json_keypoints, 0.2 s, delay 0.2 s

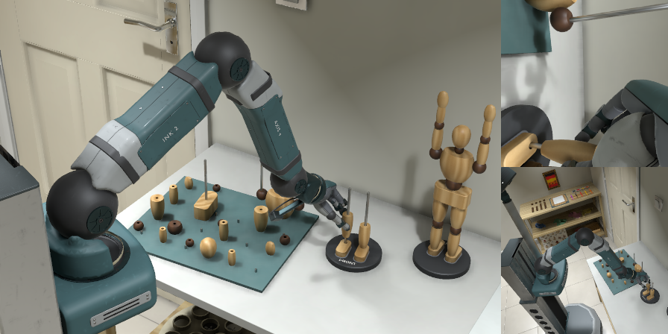R 687 21 90, 43 -46 -78, 72 69 0, 11, tips 15 29 124, 16 64 125, 6 45 62. Camera -395 -1052 1194, 51 67 -54, 80 -60 0
{"arm": {"points": [634.9, 76.3, 183.4, 675.6, 10.7, 90.2, 697.9, 32.0, 90.1], "thumb": [15.0, 28.5, 124.1], "index": [15.8, 63.5, 125.4], "middle": [6.4, 45.0, 62.3]}}

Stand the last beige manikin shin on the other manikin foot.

{"arm": {"points": [634.7, 76.3, 164.3, 679.5, 14.5, 71.2, 694.0, 28.3, 71.1], "thumb": [15.3, 37.3, 122.1], "index": [16.4, 54.9, 123.4], "middle": [6.4, 45.1, 62.2]}}
